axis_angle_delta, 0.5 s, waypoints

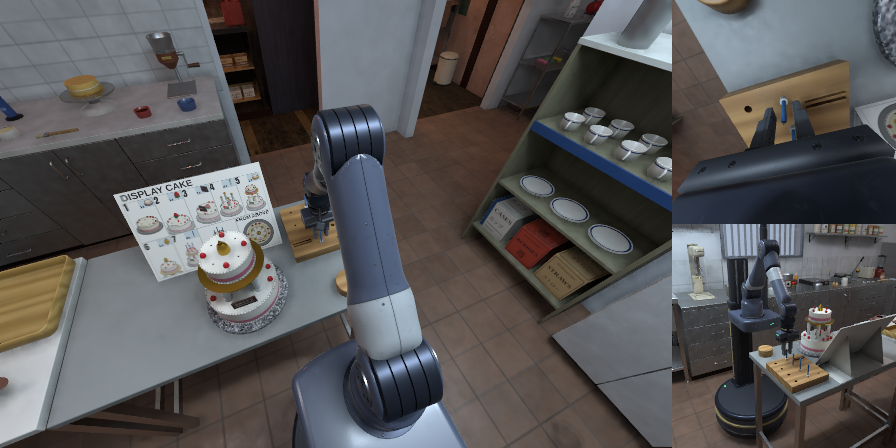R 543 -33 84, 0 0 -100, 0 100 0, 26. Base. Camera 13 125 779, 60 -24 -76, -37 -93 0

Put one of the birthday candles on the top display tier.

position: 0.1 0.1 -1.4; rotation: -0.13 -0.99 -0.02 0.1; gripper: 0.0
base: 0.0 0.0 0.0
